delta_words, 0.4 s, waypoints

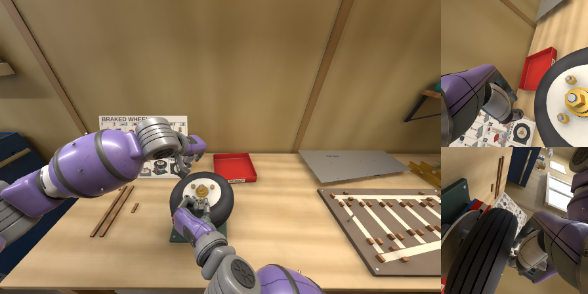R -62 365 260, 13 25 96, -99 -5 15, 9, tips 15 30 124, 15 64 125, 7 43 74, -10 40 66. L -94 330 391, -23 92 33, -65 11 -75, 9, tips 15 -30 125, 15 -64 125, 6 -44 74, -10 -40 66. Base. Head 0 34. Camera 1358, 0 56 83, 100 0 0

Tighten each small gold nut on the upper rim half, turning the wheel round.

R right 3 down 5 away 2 ccw 11 open 1t499500500i500500500m500500501r500500500 L right 0 close 1t499501500i500500500m500500500r500500500 B500500500
